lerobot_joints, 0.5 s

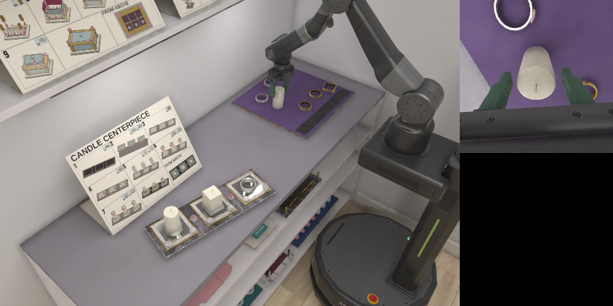R joints -3 57 76 0 47 17, 629 -37 88, 0 0 -100, -24 -97 0, 66. Torso joints 537. Base. Camera -160 1236 1107, 47 -56 -68, -77 -64 -1
{"j1.pos": -2.9, "j2.pos": 57.0, "j3.pos": 75.7, "j4.pos": -0.2, "j5.pos": 47.2, "j6.pos": 16.7, "grip.pos": 60, "t1.pos": 536.6, "forward.pos": 0.0, "left.pos": 0.0, "turn_left.pos": 0.0}

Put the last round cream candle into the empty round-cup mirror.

{"j1.pos": -2.9, "j2.pos": 57.1, "j3.pos": 75.5, "j4.pos": -0.2, "j5.pos": 47.3, "j6.pos": 16.7, "grip.pos": 34, "t1.pos": 536.6, "forward.pos": 0.0, "left.pos": 0.2, "turn_left.pos": 0.0}
